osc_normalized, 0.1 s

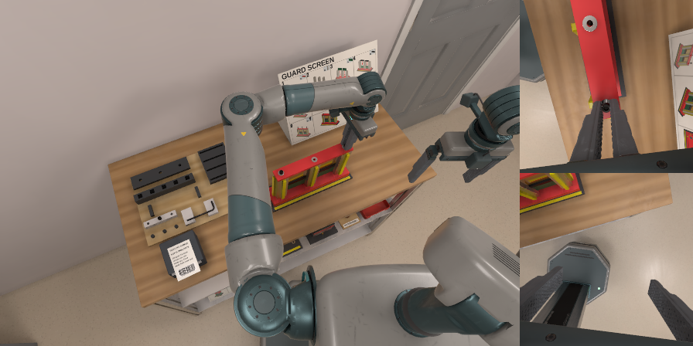R 380 -205 378, 0 0 -100, 0 -100 0, 128. L 589 -32 211, 0 1 -100, 93 38 0, 12. Base. Camera 24 229 1084, 46 3 -89, 1 -100 -3

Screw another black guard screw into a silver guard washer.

[0.000, 0.000, 0.000, 0.000, 0.000, 0.000, -1.00, 0.000, 0.000, 0.000, 0.000, 0.000, 0.000, 0.66, 0.000, 0.000, 0.000]
